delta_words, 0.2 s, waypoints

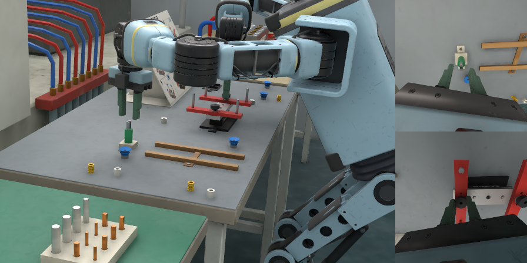R 122 499 1847, 0 100 -1, -7 -1 -100, 25. L -155 484 1530, 0 100 0, 85 0 -52, 36. Base. Camera 581, 2 32 95, 100 -6 0

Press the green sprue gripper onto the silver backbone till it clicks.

R left 1 away 1 cw 2 close 11 L right 0 B500500500
